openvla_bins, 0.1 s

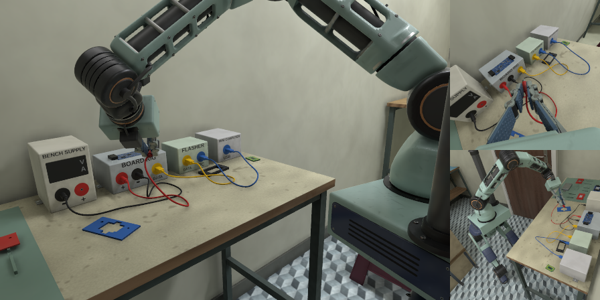R -174 -3 716, -1 37 93, 100 -7 4, 11. Camera 340, -4 -96 -28

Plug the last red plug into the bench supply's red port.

112 130 122 128 114 124 0
